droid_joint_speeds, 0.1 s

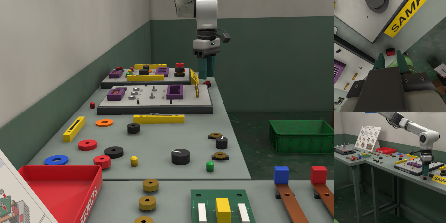R joints 15 59 98 75 -61 -75 -53, 561 -425 45, 0 0 -100, -67 -74 0, 36. Torso joints 567. Base. Camera 734 823 310, -3 -95 -30, -100 3 -3

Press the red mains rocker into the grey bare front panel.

[0.05, -0.09, 0.01, -0.12, 0.06, 0.08, 0.04, 0.62, -0.001, 0.000, 0.000, 0.00]
